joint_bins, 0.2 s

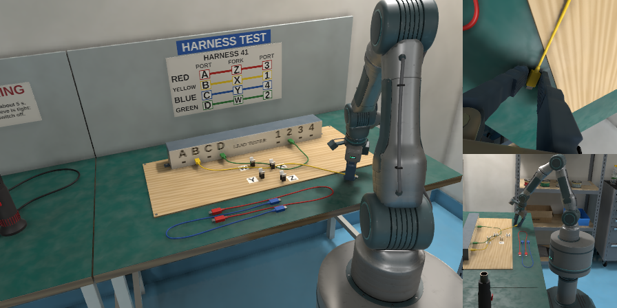R joints 25 14 132 -6 18 111, 429 -198 19, 23 -14 -96, 73 -63 27, 22. Torso joints 35. Base. Camera -435 517 679, 84 -28 -47, -35 -94 -7

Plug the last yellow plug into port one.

127 127 129 127 128 129 64 128 128 128 128
